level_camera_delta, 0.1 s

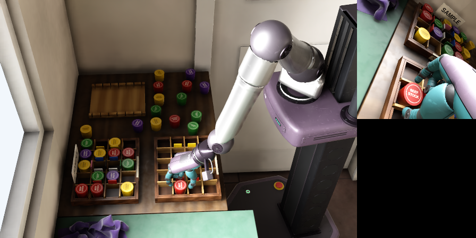R 9 1233 900, 0 100 -1, -99 0 13, 31, tips 15 15 125, 15 79 126, 6 44 74, -10 39 64, -22 41 57. Base. Camera 1287, 0 72 69, 100 0 0

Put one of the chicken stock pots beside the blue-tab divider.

R499477504500500500499t500501500i500499500m500500500r500501503l501499502 B500500500
